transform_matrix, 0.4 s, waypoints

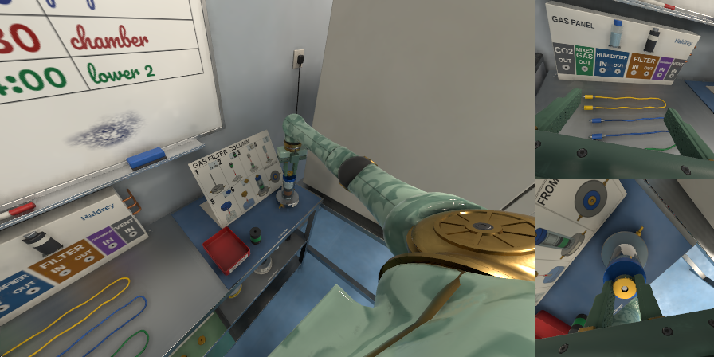R 545 -494 183, 0 0 -100, -42 -91 0, 27. L 360 409 211, 94 -12 -31, -12 -99 0, 110. Base. Head -37 40. Camera 117 -51 658, 61 -46 -64, -60 -80 0
right matrix: 0.905 -0.425 0.001 0.545 -0.425 -0.905 -0.001 -0.494 0.001 0.000 -1.000 0.183; gripper: 0.027
left matrix: 0.312 -0.122 0.942 0.360 -0.039 -0.993 -0.116 0.409 0.949 0.000 -0.315 0.211; gripper: 0.110
base: 0.000 0.000 0.000
head: -0.646 0.697

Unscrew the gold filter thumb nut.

right matrix: 0.988 0.153 0.001 0.545 0.153 -0.988 -0.001 -0.493 0.000 0.001 -1.000 0.182; gripper: 0.022
left matrix: 0.312 -0.122 0.942 0.359 -0.039 -0.993 -0.116 0.409 0.949 0.000 -0.314 0.211
